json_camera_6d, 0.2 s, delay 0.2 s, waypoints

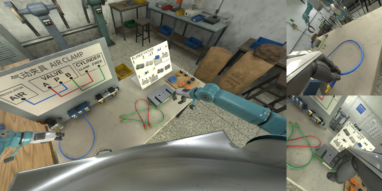R 231 34 646, 0 56 83, -58 -67 46, 20, tips 15 29 124, 24 64 126, 6 64 125. L -525 267 602, -4 42 91, -97 21 -14, 0, tips 14 -37 126, 25 -50 126, 6 -52 126. Base. Camera 715, 0 -56 -83
{"right": {"position": [0.231, 0.034, 0.646], "rotation": [-0.815, 0.479, -0.327, -0.580, -0.673, 0.459], "gripper": 0.020, "thumb": [0.015, 0.029, 0.124], "index": [0.024, 0.064, 0.126], "middle": [0.006, 0.064, 0.125]}, "left": {"position": [-0.525, 0.267, 0.602], "rotation": [0.249, 0.885, -0.394, -0.967, 0.209, -0.142], "gripper": 0.000, "thumb": [0.014, -0.037, 0.126], "index": [0.025, -0.050, 0.126], "middle": [0.006, -0.052, 0.126]}, "base": [0.000, 0.000, 0.000]}

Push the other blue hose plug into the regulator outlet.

{"right": {"position": [0.231, 0.034, 0.646], "rotation": [-0.815, 0.479, -0.327, -0.580, -0.673, 0.459], "gripper": 0.021, "thumb": [0.015, 0.029, 0.124], "index": [0.024, 0.065, 0.126], "middle": [0.006, 0.064, 0.125]}, "left": {"position": [-0.529, 0.270, 0.604], "rotation": [0.258, 0.881, -0.397, -0.965, 0.218, -0.144], "gripper": 0.000, "thumb": [0.016, -0.054, 0.121], "index": [0.022, -0.042, 0.123], "middle": [0.006, -0.045, 0.122]}, "base": [0.000, 0.000, -0.001]}
